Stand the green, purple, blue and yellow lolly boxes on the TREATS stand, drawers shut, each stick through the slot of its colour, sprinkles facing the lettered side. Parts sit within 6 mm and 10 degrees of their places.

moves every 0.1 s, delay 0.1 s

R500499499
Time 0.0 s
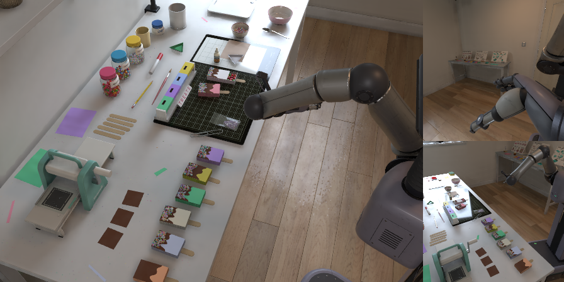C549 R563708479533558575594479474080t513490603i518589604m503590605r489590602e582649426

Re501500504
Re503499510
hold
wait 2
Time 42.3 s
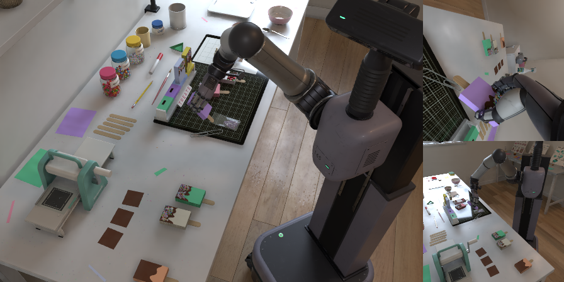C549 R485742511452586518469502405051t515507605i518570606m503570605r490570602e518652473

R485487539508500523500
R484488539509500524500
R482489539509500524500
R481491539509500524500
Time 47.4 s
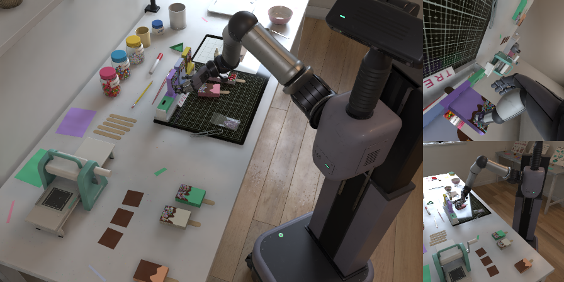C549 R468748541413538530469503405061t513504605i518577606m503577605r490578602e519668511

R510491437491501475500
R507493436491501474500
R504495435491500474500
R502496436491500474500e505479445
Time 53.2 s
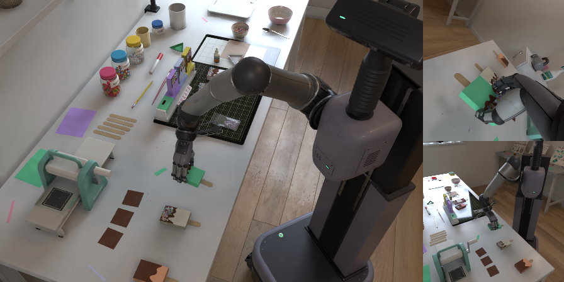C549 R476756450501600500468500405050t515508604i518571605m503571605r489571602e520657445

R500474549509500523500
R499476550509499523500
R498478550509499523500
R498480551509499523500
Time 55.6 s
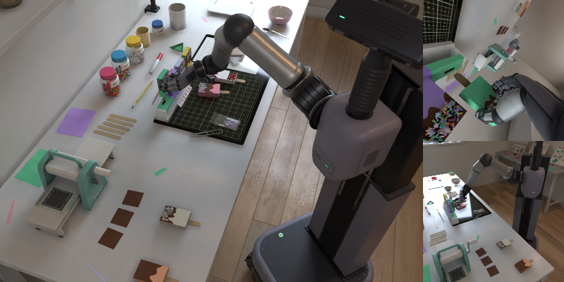C549 R455737532409526533467505406050t515508604i518571605m503571605r489571602e515662498

hold
hold
hold
R499501500
R498502501
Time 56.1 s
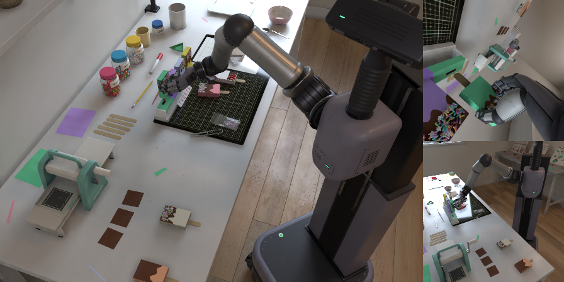C549 R455738532409526533467504406050t515508604i518571605m503571605r489571602e515663499

R498504502
R499505501
R500507500
R501509499
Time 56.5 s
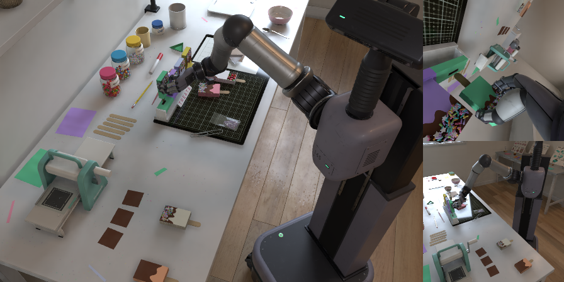C549 R454739532409526533467504406050t515508604i518571605m503571605r489571602e515664500

R501514499501499501500
R502519498
R502522499502498502500
R502523498
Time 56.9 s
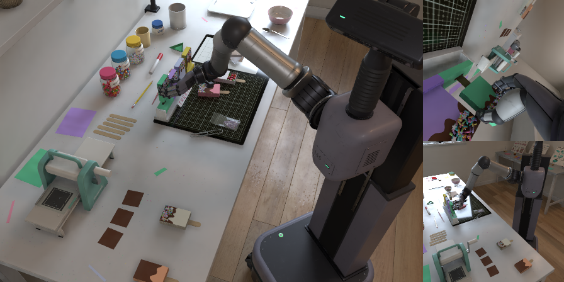C549 R455744532409525532468505405050t515508604i518571605m503571605r489571602e514667502

R502519499
R501515499
hold
R501504499
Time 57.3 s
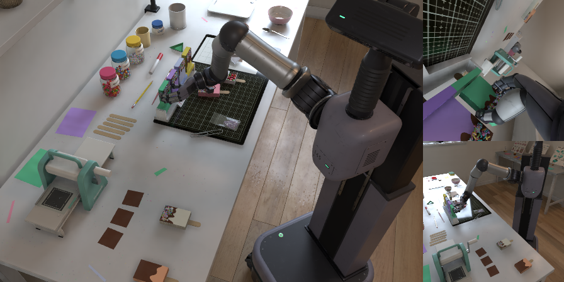C549 R455751532408523532469506405050t515508604i518571605m503571605r489571602e513672505

hold
hold
hold
Rt497497500i500506500m500507500r500507500
Rt497494500i500510499m500513499r500513500
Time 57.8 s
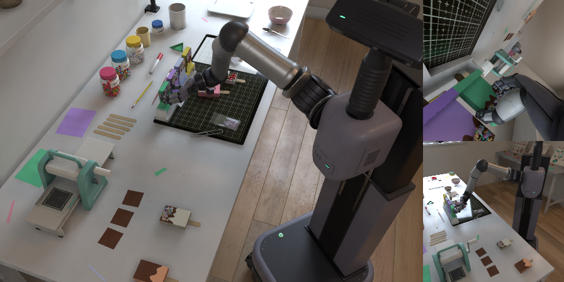C549 R455751532408523532469506405051t515508604i517572605m503571605r489571602e513673505

Rt498492500i500512499m500516499r500516498
Rt499495500i500506500m500507500r500504499
Rt499500500i500498500m500497500r500496500
Rt500502500i500494501m500493501r500493501
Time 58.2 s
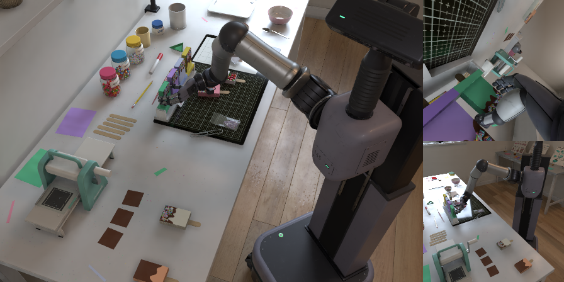C549 R455751532408523532469506405070t512501604i517583605m503585605r489583602e513673505

Rt500502500m500494500
Rt500502500
Rt500502500
hold
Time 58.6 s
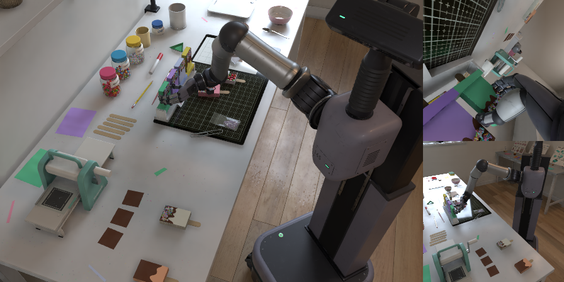C549 R455751532408523532469506405061t512504604i517577605m503578605r489578602e513673505

Rm501500501
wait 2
R511497496500499501500
R521494492500499500500
R532488488498499494500
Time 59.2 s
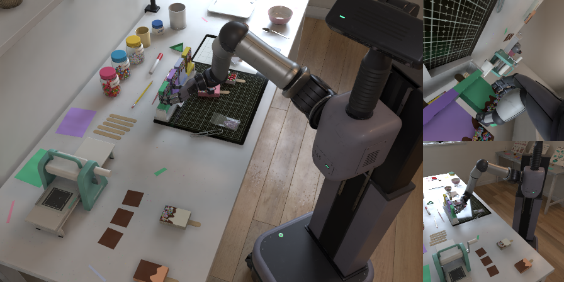C549 R456751532408523531469506405060t512505604i517577605m504578606r489578602e513672505

R537483486496500487500
R538476486493500481500
R537471486492500478500
R534466488492500477500e512463461
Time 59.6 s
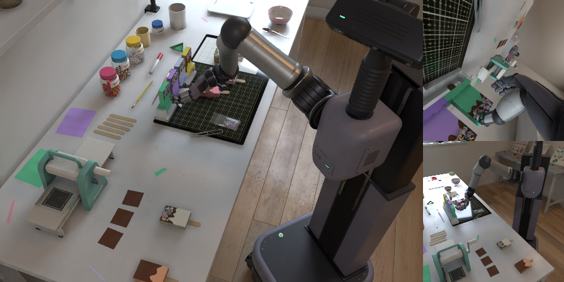C549 R467746527412537529470505405060t512505604i517577605m504578606r489578602e514665499

R531464489492501477500
R526465491493501479500
R521468493494501482500
R515475494495500486500
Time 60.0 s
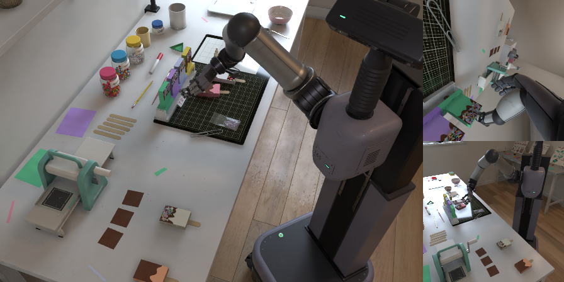C549 R477736524423559526471504404060t512505604i517577605m504578606r489578602e517654487

R510481496496500490500
R506488497
R503493499499500497500
hold
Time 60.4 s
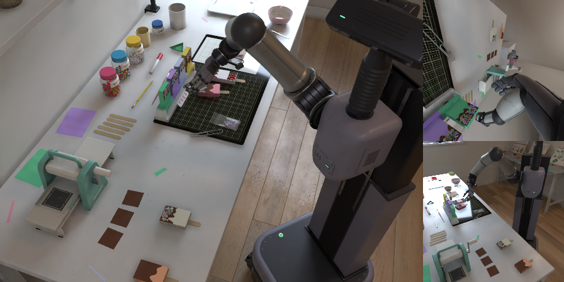C549 R480731523430568523471503404060t512505604i517577605m504578606r489578602e519651480

hold
hold
hold
hold
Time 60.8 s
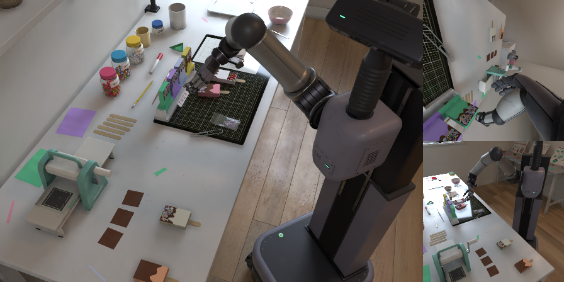C549 R481730523431568523471503404060t512505604i517577605m504578606r489578602e520650480

hold
hold
hold
hold
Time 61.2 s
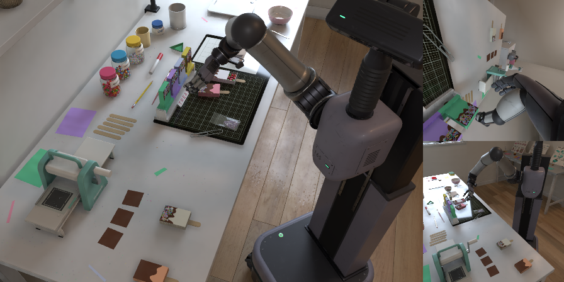C549 R481730523431568523471503404060t512505604i517577605m504578606r489578602e520650479

done
